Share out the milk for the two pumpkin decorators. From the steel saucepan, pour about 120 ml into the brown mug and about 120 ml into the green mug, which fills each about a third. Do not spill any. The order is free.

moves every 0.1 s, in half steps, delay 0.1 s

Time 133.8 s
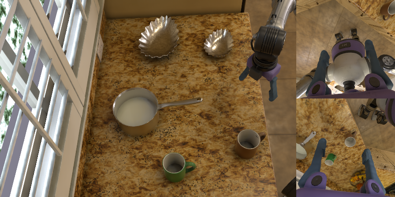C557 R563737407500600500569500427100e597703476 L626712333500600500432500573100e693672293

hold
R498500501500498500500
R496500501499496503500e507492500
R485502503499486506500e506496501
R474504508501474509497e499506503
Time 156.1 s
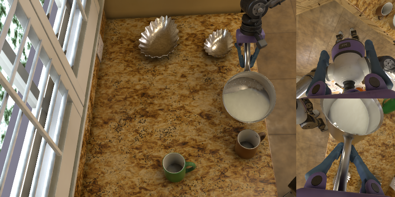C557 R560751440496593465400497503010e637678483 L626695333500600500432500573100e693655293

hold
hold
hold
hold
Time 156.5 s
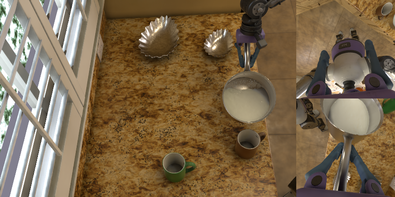C557 R560751440496593465400497503010e637678483 L625695333500600500432500573100e693655293

hold
hold
hold
hold
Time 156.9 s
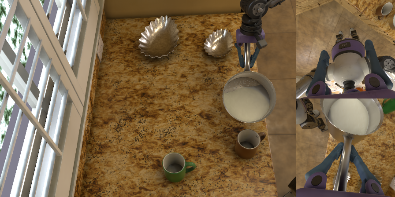C557 R560751440496593465400497503010e637678483 L626695333500600500432500573100e693655293

R502494499
R502494496e488516508
R503494493496500501500e490522510
R502492489494500499500e488524511
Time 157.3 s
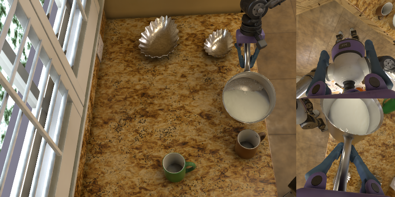C557 R560751440496594465400497503010e637679483 L626695333500600500432500573100e693655293

R501492484494500499500e486520507
R502490482500500500500e483514504
R504488478503500501500e484508501
R503484476502500499500e481508501
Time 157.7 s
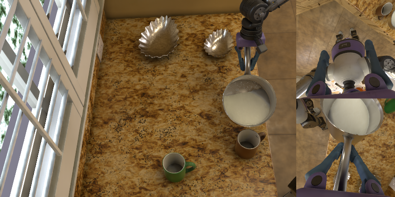C557 R560751436497595470400498502010e634680484 L625695333500600500432500573100e693655293

R502482479501500497500e480508499
R502480482502500499500e482506498
R501476484506500501500e483504497
R501478484506500501500e481504496
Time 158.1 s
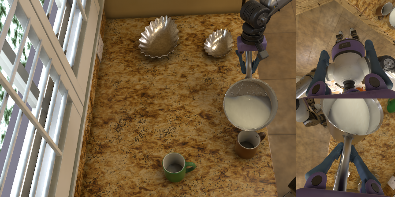C557 R560748432499597478400499502010e630679483 L625695333500600500432500573100e693655293

R503484486506500501500e479506498
R501484487507500500500e478506496
R501484487507500500500e474504494
R501484484507500500500e474504494
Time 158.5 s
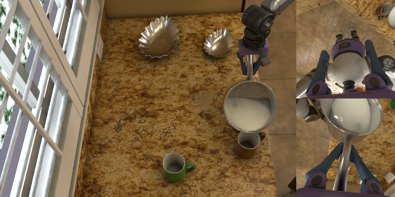C557 R560746429500600490400500502010e625677481 L625695333500600500432500573100e693655293

R501482484508500502500e474504494
R503484486506500501500e474508494
R503486486504500502500e475508495
R501486487503498501500e476512497
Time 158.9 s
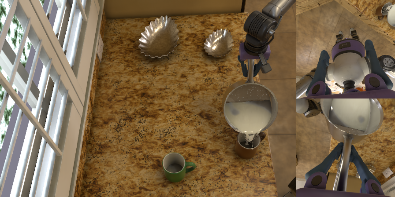C557 R560744426499600499400499502010e620677479 L626695333500600500432500573100e693655293

R500486490502498499500e476514497
R502488492500500500500e480516499
R503488493499500503500e484514501
R503490493498500501500e481516501
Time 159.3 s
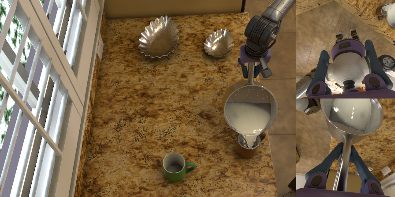C557 R560743424500600505400500502010e616678479 L625695333500600500432500573100e693655293

R503490493498500501500e480516499
R501490494498500501500e485510496
R501490494498500501500e490502492
R502492496498500501500e490498492
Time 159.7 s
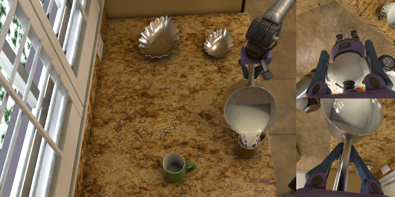C557 R560742423499600508400499502010e612680480 L625695333500600500432500573100e693655293

R502492496498500501500e494500492
Re493498493
R502494499496500501500
R503498508488500501500
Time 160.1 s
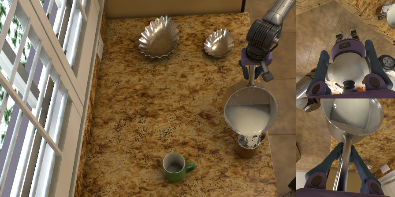C557 R560742422499600509400499502010e611679479 L625695333500600500432500573100e693655293

R502502518481500501500
R503506525474500501500
R501506526471500500500
R501504526473500499500
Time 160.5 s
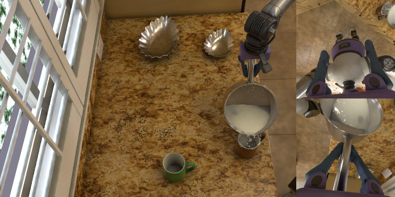C557 R560744427499600495400499502010e617684484 L626695333500600500432500573100e693655293

R501500526474500501500
R502498528475502503500
R503498529477502501500
R503496529483500500500
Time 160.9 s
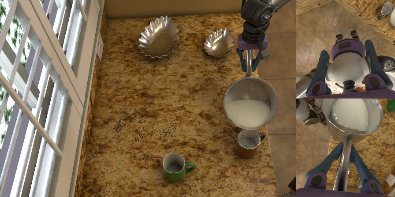C557 R560745433499597477400499502010e627692490 L626695333500600500432500573100e693655293

R501496526486500500500
R501496519e513524508
R502496513491500501500e505526507
R502496506e502516503
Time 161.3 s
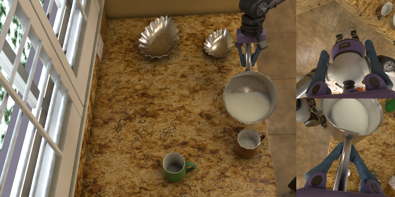C557 R560746439499596471400500502010e632697492 L626695333500600500432500573100e693655293

Re501508502
hold
hold
hold
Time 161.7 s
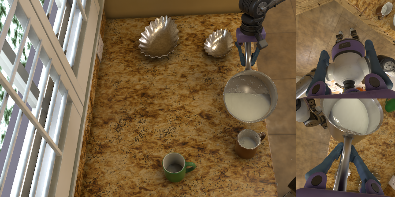C557 R560746439499596471400499502010e632698493 L626695333500600500432500573100e693655293

R502494499493500500500
hold
hold
hold
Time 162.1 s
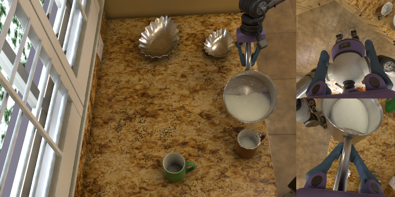C557 R560747439499596470400500502010e632698493 L626695333500600500432500573100e693655293

hold
hold
hold
hold
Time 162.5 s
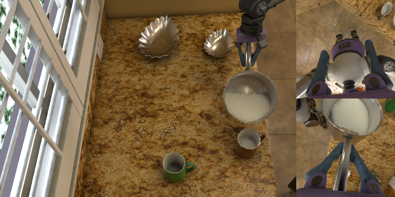C557 R560747439499596471400500502010e632698493 L626695333500600500432500573100e693655293

hold
hold
hold
hold
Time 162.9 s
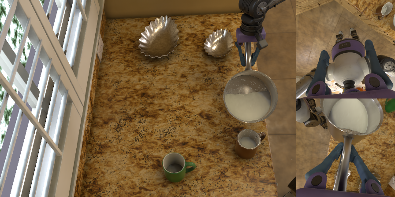C557 R560747439499596471400500502010e632698493 L626695333500600500432500573100e693655293

hold
hold
R502492499493500500500
hold
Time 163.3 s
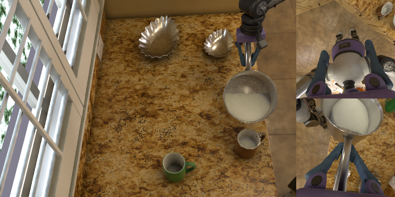C557 R560747439499596470400500502010e632698493 L626695333500600500432500573100e693655293

hold
hold
hold
hold
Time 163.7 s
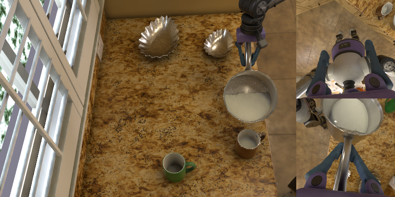C557 R560746439499595470400500502010e632698493 L626695333500600500432500573100e693655293

hold
hold
hold
hold
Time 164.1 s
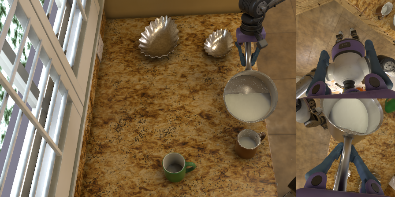C557 R560746439499595470400500502010e632698493 L626695333500600500432500573100e693655293

hold
hold
hold
hold
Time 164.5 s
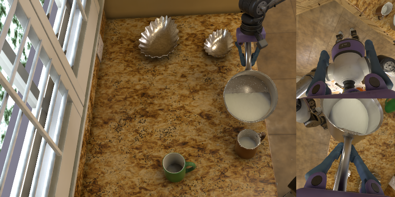C557 R560746439499595470400500502010e632698493 L626695333500600500432500573100e693655293

hold
hold
hold
hold
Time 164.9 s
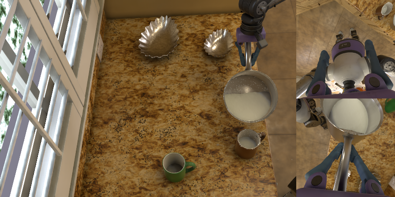C557 R560746439499595470400500502010e632698493 L626695333500600500432500573100e693655293

hold
hold
hold
hold
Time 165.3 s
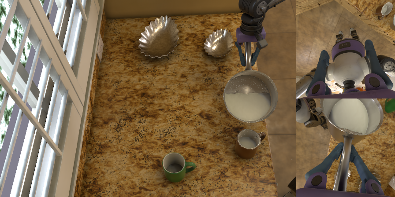C557 R560746439499595470400500502010e632698493 L626695333500600500432500573100e693655293

hold
hold
hold
hold
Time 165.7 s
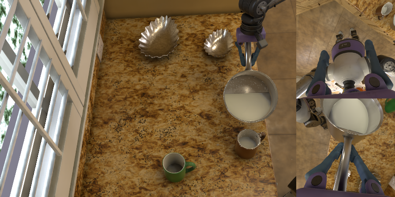C557 R560746439499595470400500502010e632698493 L626695333500600500432500573100e693655293

hold
hold
hold
hold
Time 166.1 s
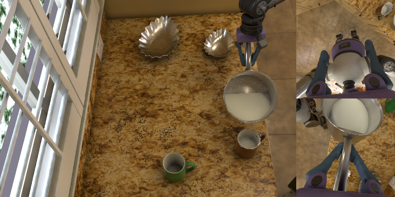C557 R560746439499595470400500502010e632698493 L626695333500600500432500573100e693655293

hold
hold
hold
hold
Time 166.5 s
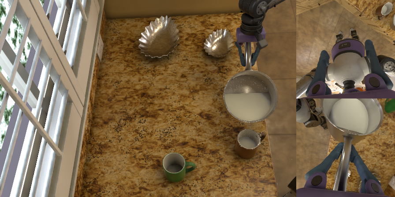C557 R560746439499595470400500502010e632698493 L626695333500600500432500573100e693655293

hold
hold
hold
hold
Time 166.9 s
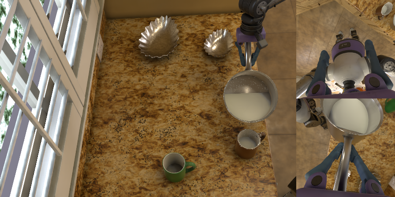C557 R560746439499595470400500502010e632698493 L626695333500600500432500573100e693655293

hold
hold
hold
hold
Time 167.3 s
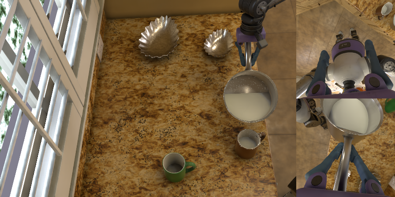C557 R560746439499595470400500502010e632698493 L626695333500600500432500573100e693655293

hold
hold
hold
hold
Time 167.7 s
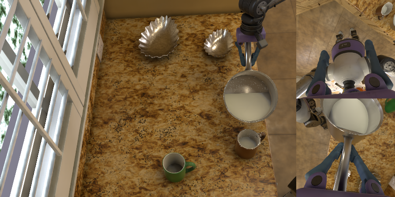C557 R560746439499595470400500502010e632698493 L626695333500600500432500573100e693655293

hold
hold
hold
hold
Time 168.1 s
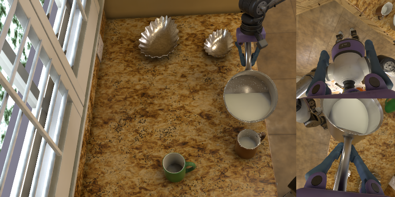C557 R560746439499595470400500502010e632698493 L626695333500600500432500573100e693655293

hold
hold
hold
hold
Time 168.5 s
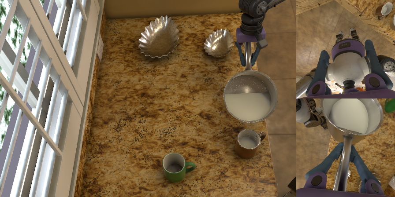C557 R560746439499595470400500502010e632698493 L626695333500600500432500573100e693655293

hold
R500492500494502499500
R496490498
R490484492494504502500
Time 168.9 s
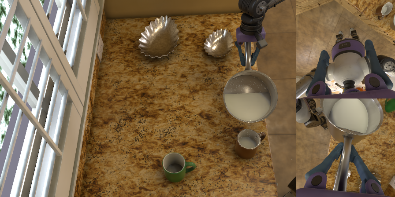C557 R560746439499595470400500503010e632698493 L626695333500600500432500573100e693655293

R484476487494506502500
R471468479493512500500
R458466471494518499500
R442470462496522501500
